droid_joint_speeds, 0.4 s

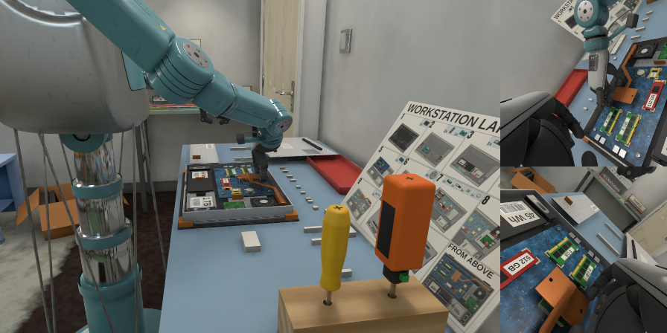R joints 45 9 -66 51 81 -51 -69, 441 -8 23, 0 0 -100, 0 100 0, 23, tips 16 21 106, 17 73 107, 6 44 68. L joints 3 35 -36 132 14 -75 26, 330 138 154, 0 0 -100, -91 42 0, 11, tips 18 -28 106, 17 -65 107, 6 -44 74. Torso joints 465. Base. Camera 267 -908 348, 15 94 -30, 99 -16 0

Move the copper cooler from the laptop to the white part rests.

[0.02, 0.04, -0.04, 0.08, 0.01, 0.00, 0.07, 0.80, 0.000, 0.000, 0.000, 0.000, 0.000, 0.000, 0.000, 0.000, 0.007, 0.00, 0.00, 0.00, 0.00, 0.00, 0.00, 0.00, 0.88, 0.000, 0.000, 0.000, 0.000, 0.000, 0.000, 0.000, 0.000, 0.000, 0.000, 0.000, 0.000, 0.000]
